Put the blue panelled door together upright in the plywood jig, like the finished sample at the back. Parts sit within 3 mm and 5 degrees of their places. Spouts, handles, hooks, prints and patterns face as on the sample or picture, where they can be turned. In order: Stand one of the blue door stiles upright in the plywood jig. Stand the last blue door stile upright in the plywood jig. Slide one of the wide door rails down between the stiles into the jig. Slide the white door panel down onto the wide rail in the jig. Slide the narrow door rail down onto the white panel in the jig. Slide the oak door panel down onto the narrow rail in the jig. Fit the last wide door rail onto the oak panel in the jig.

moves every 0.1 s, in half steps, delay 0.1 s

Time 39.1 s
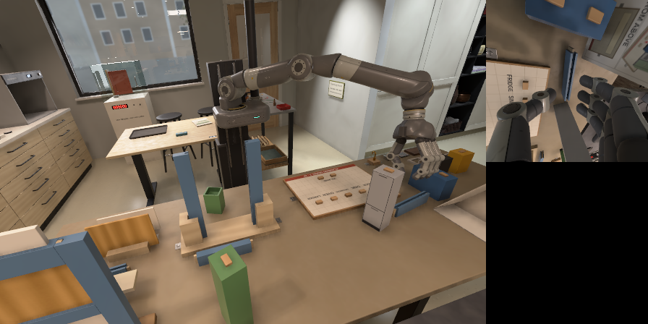C528 R634610411495592461544467416039t500468676i530531679m500530678r470531678e559530496

hold
R500500500
hold
hold
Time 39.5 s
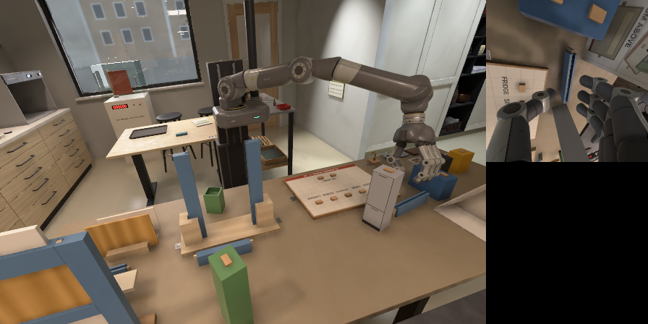C528 R634611411495592460545466417039t500468676i530531679m500530678r470531678e559530496

hold
hold
R500498504 B500500499
R503498506 B501500498
R503500510 B503500496
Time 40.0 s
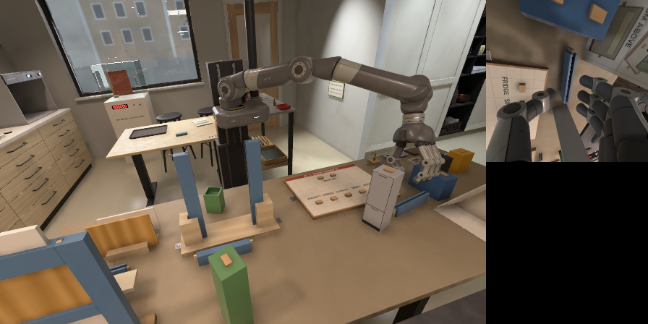C528 R634611411496592460545466417039t500468676i530531679m500530678r470531678e559529496

R503502514500498500500 B505500493
R504500520 B506500491
R507498525502498500500 B507500490
R512498533502496500500 B508500489
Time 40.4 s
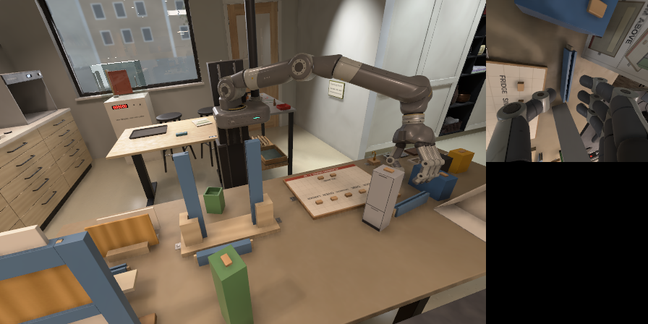C528 R632611409495592460544466417039t500468676i530531679m500530678r470531678e559525494

R516500538500496500500 B509500487
R520500546500496500500 B511500485
R519500550500496500500 B512500483
R524498553500494500500 B513500482
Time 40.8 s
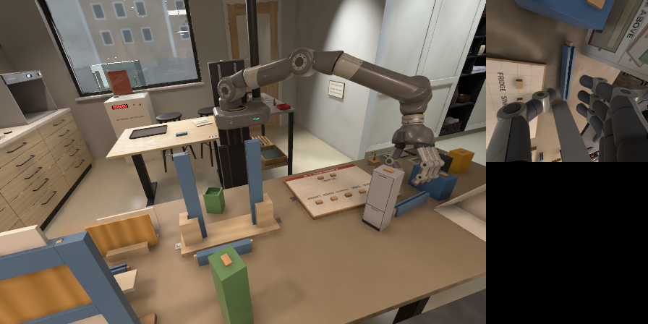C528 R631611407495592461543466416039t500468676i530531679m500530678r470531678e559520492

R526500559500494502500 B513500481
R532498566500494500500 B514500480
R531500569500492500500 B515500479
R533500571502492500500 B515500479
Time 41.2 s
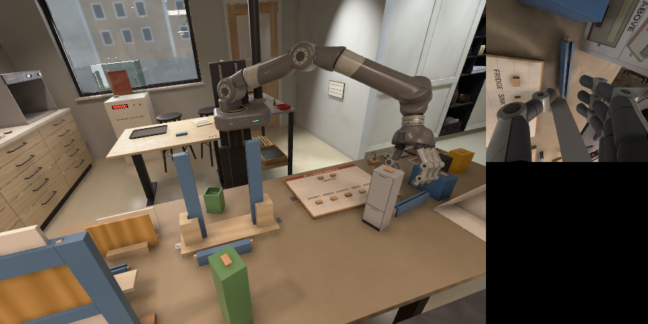C528 R630611406494592460542466416039t500468676i530531679m500530678r470531678e558514489

R535500572502492500500 B516500478
R537498578500492500500 B516500477
R538500577500492500500 B516500477
R538500577500492500500 B516500477
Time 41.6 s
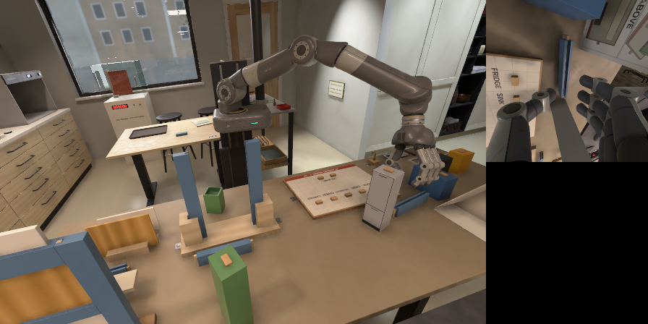C528 R629611405494592460542466416039t500468676i530531679m500530678r470531678e558510485

R540498578500492500500 B517500477
R540500580501492502500 B517500477
R539500578501490502500 B516500477
R538500578502490499500 B515500477
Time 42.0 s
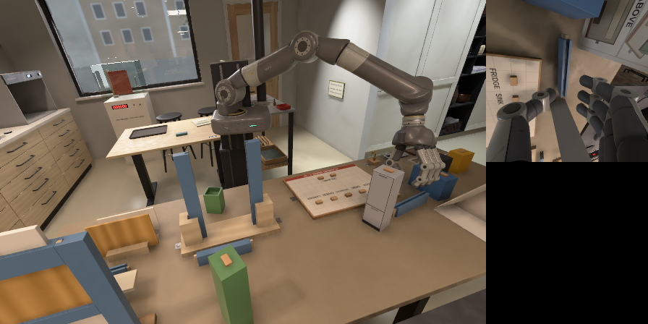C528 R629611404494592460541466415039t500468676i530531679m500530678r470531678e558508481

R539498575502492499500 B515500479
R538500573500492500500 B515500480
R538502571500492500500 B514500481
R536500567500492500500 B513500481
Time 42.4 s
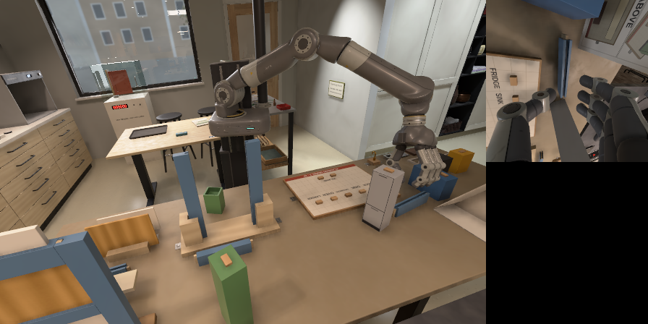C528 R630611404494592461542466416039t500468676i530531679m500530678r470531678e557506478

R533498564500492500500 B512500483
R530498559500494500500 B511500485
R529498555500494500500 B510500486
R528500551500494500500 B509500487
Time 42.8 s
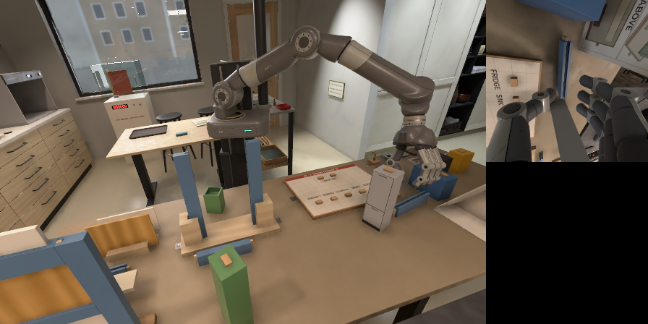C528 R630611405494592461542466416039t500468676i530531679m500530678r470531678e556505476

R525500545500494500500 B508500489
R520500539500494500500 B506500492
R519500535 B505500494
R515498528500496500500 B504500495
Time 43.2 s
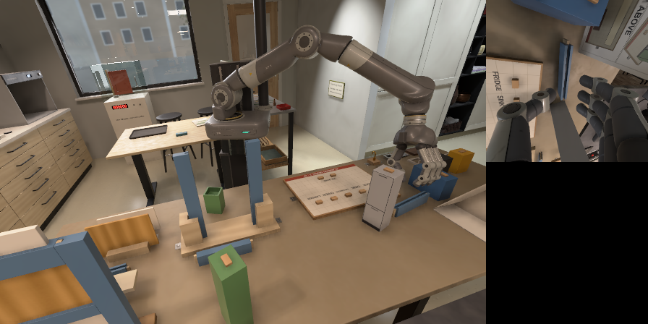C528 R632611407495592460543466416039t500468676i530531679m500530678r470531678e556504475

R511500519 B503500497
R508500514
R507500512500498500500
R505498509
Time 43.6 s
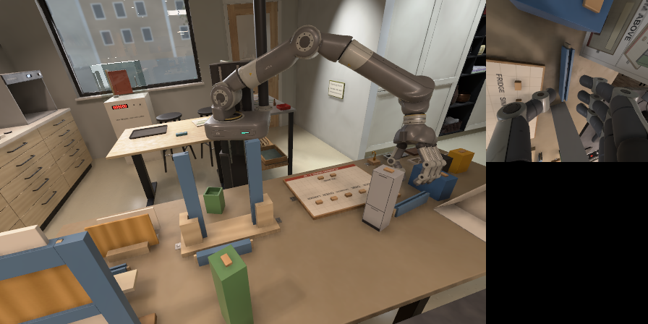C528 R633611408495592460544466417039t500468676i530531679m500530678r470531678e557505476

R502498503
hold
hold
R498508492505500502500
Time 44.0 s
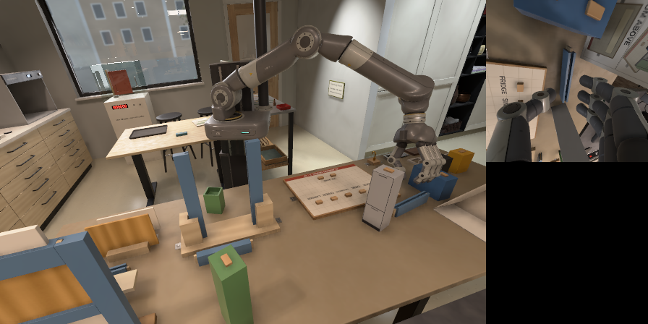C528 R634611409495592460544466417039t500468676i530531679m500530678r470531678e557505476

R497516481511502503500
R498528467517504506500
R498540463521504509500
R499550469518502508500
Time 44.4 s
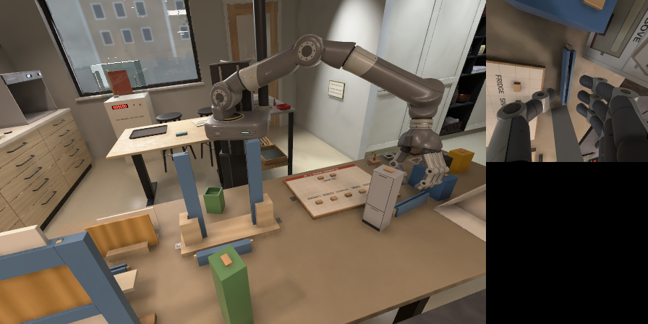C528 R633617404490595472544479413039t500468676i530531679m500530678r470531678e558516467

R498552480514500504500
R498548492
R499542498
R500534500
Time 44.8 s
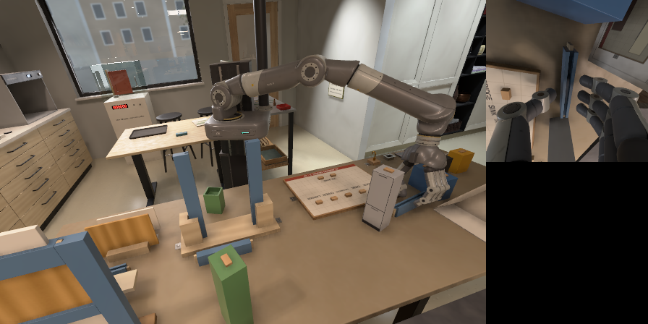C528 R633628401488597478544485411039t500468676i530531679m500530678r470531678e560528462

R500524500
R500512500
hold
hold
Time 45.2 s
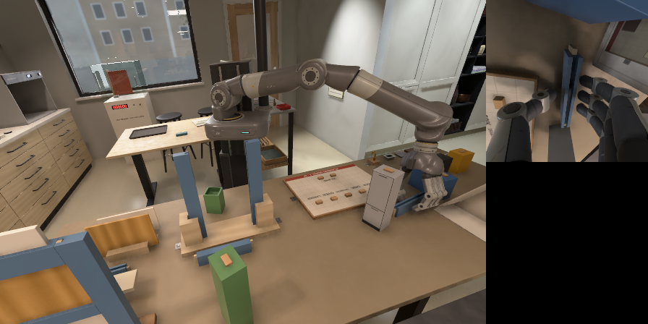C528 R633631401488597477544485412039t500468676i530531679m500530678r470531678e560530462

Rt500504500i500495499m500497500r500496500
Ri500494499m500496500r500495500
Rt500504500m500496500
Rt500504500i500495500m500496500r500495500
Rt500504500i500496500m500496500r500495500
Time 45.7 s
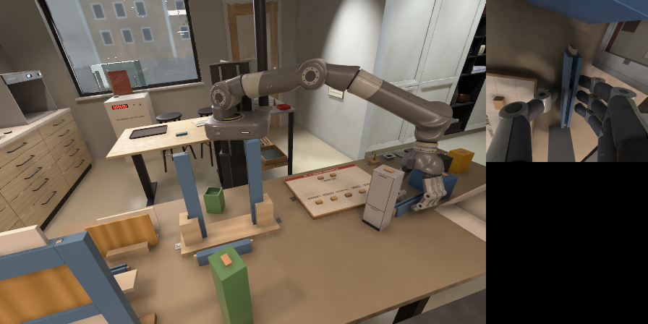C528 R633631401488597477544485412032t500471676i530526678m500527678r470526678e560530462

Rt500504500i500496500m500496500
Rt500504500i500496500m500496500r500495500
Rt500504500i500496500m500496500r500495500
Rt500504500i500496500m500496500
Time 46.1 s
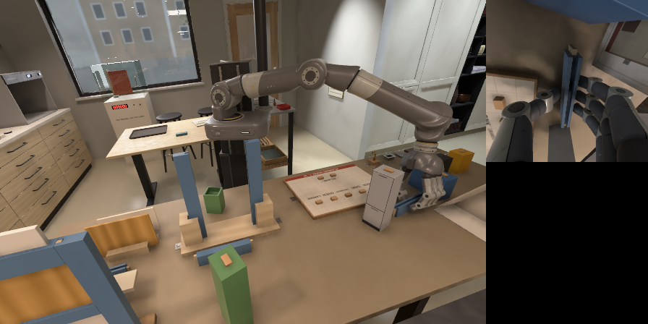C528 R633631401488597477544485412023t500476675i530521678m500522678r470521678e560530462

Rt500504500i500496500m500496500r500495500
Rt500504500i500496500m500496500r500495500
Rt500499500i500501500m500496500r500501500
Ri500501500m500499500r500501500
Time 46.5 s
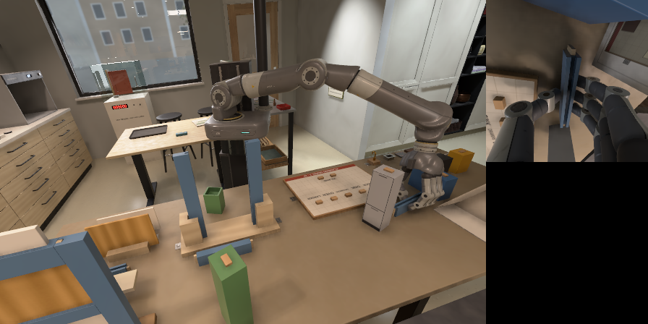C528 R633631401488597477544485412016t500478676i530518678m500518678r470517679e560530462

Rt500510497i500495498m500496499r500494498
Rt500520492i500489497m500492497r500488496
Rt500527488i500485495m500487495r500485495
Rr500486495
Rm500487495
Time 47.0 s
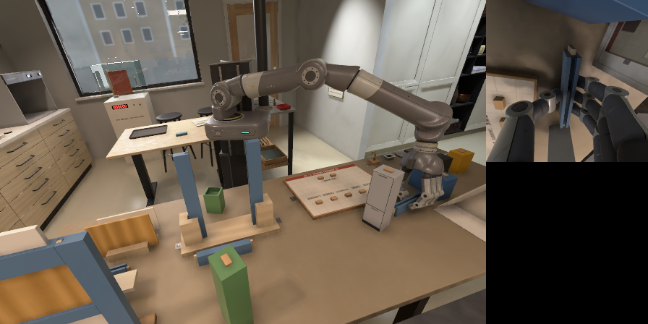C528 R633631401488597477544485412013t500480675i530517678m500517678r470516678e560530462

Rr500486494
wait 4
R498498501
hold
hold
hold
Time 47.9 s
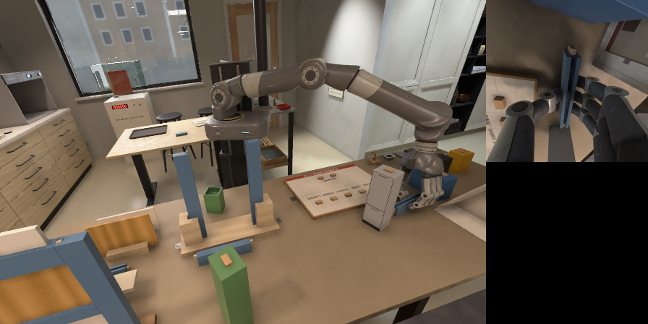C528 R633631401488597477544485412013t500480675i530517678m500517678r470516678e560530462

R499482498
R499462498
R497438499501500497500
R498418501500500496500
R497402499501500493500
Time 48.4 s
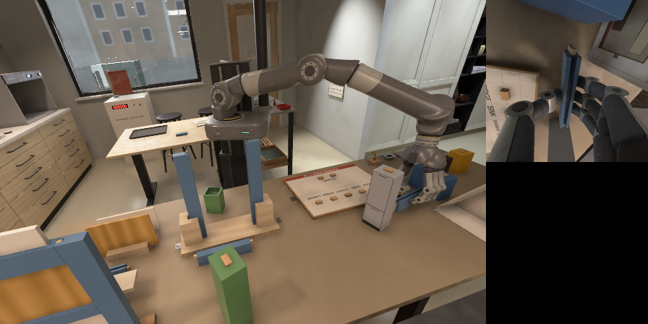C528 R633621401490597477544484412013t500480675i530517678m500517678r470516678e558520463

R495396498501500493500
R493392495500500491500
R493394495501500490500
R489394492501500490500
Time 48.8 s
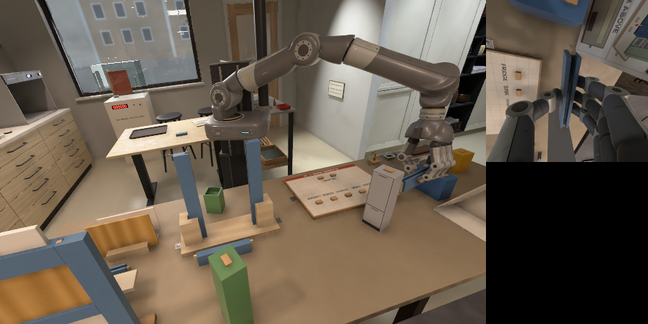C528 R632598400496597477543481412013t500480675i530517678m500517678r470516678e551504464

R487396489501500490500
R484396488501500490500
R482396487500502488500
R475398484500502488500
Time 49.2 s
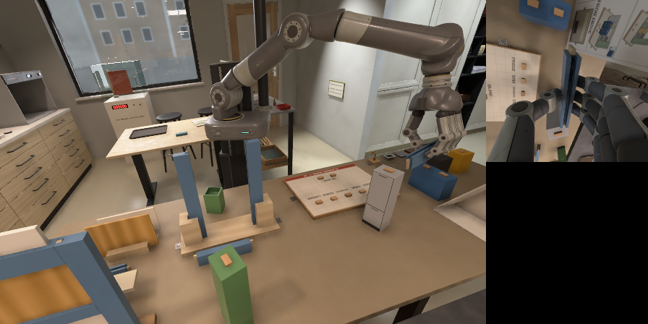C528 R629575398505597478541478412013t500480675i530517678m500517678r470516678e542490465

R467400482500500488500
R460404477499500487500
R450410475499502487500
R439418472499502489500
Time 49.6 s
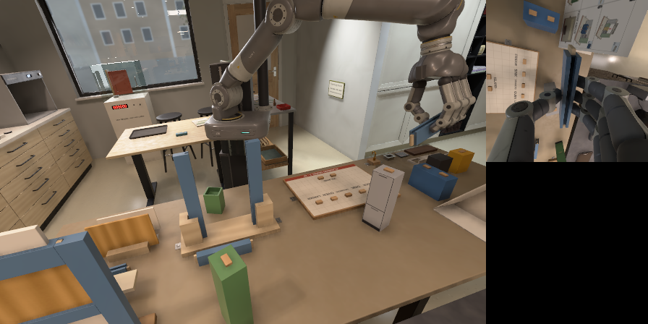C528 R622553393514596477538473411013t500480675i530517678m500517678r470516678e529478466

R429428471499502489500
R417444470499502489500
R407456472498504492500
R401468475498504497500
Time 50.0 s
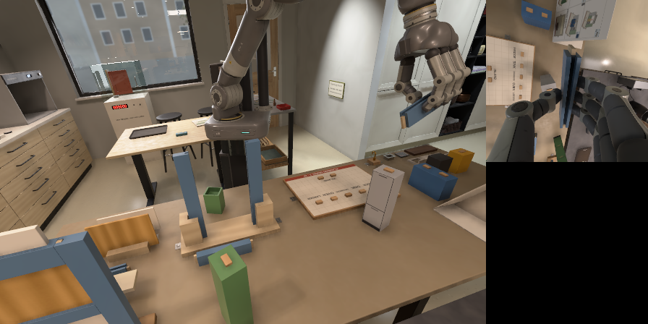C528 R605538387522594475534469411013t500480675i530517678m500517678r470516678e513467470

R401476477497504499500
R400486480
R397492484498504501500
R394498486499504503500
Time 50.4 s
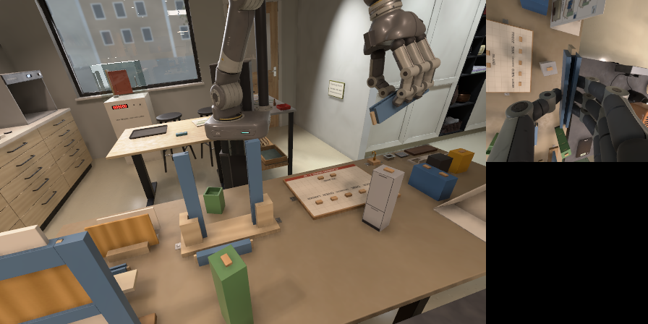C528 R583534382523594473531467411013t500480675i530517678m500517678r470516678e500460476

R394500490498504505500
R397504491499504507500
R396506494500504509500
R395508496500504509500
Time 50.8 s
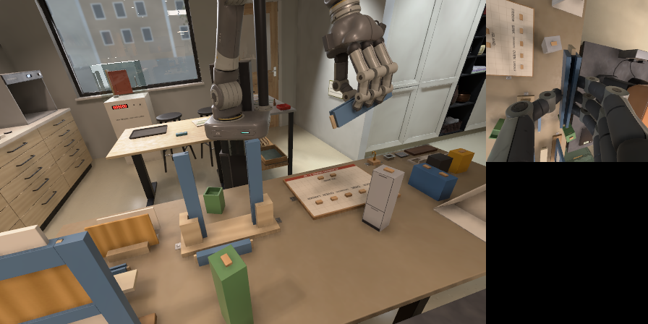C528 R559535380519594471530467411013t500480675i530517678m500517678r470516678e491456482

R396508498500506509500
R397508500501506511500
R398510502501504511500
R396510503501504511500
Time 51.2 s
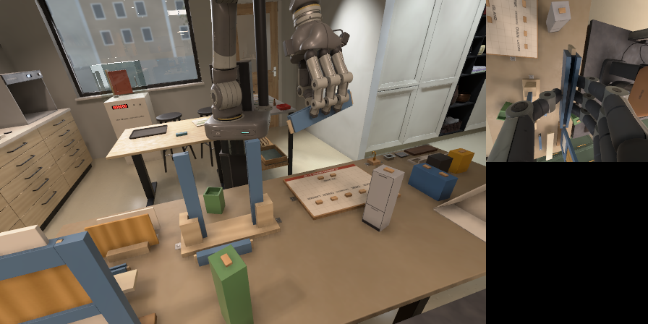C528 R536537379512595471529469409013t500480675i530517678m500517678r470516678e484454488

R395510504502504512500
R396510507502504512500
R399510508502504512500
R397508509503504514500
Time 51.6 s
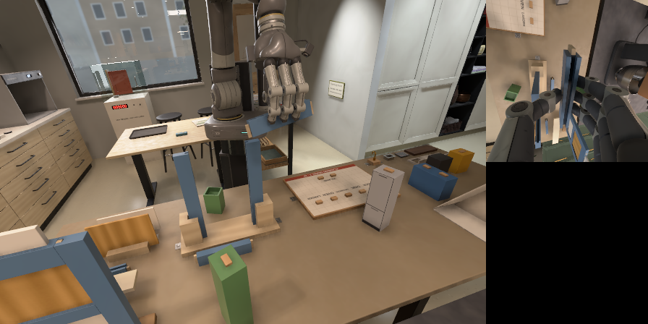C528 R512539380503596471529472408013t500480675i530517678m500517678r470516678e480453493

R397510512505504513500
R399510512505506513500
R404510512505506513500
R420510512506504510500
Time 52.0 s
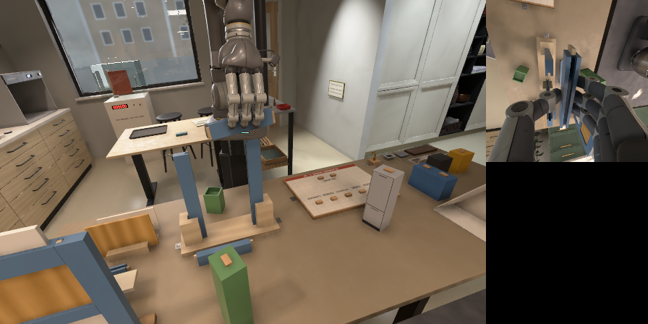C528 R489541383493596475528477407013t500480675i530517678m500517678r470516678e477452496

R439510509506502510500
R460510506506502510500
R477510504505502509500
hold
